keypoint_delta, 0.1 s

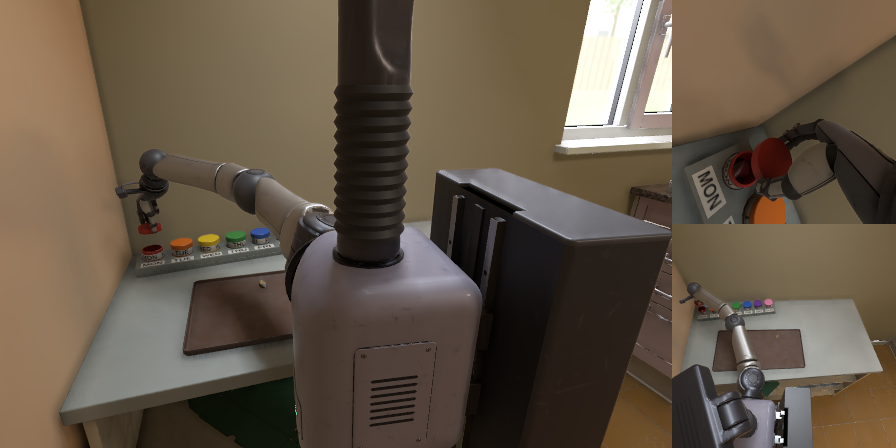R -492 347 923, 0 100 0, -67 0 74, 52, tips 14 7 105, 20 72 106, 5 72 105, -9 36 47. Base. Camera 461, 0 35 94, 100 0 0

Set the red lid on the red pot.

R498504497491499510510499489t500512499i499495499m500494499r500500500 B500500500
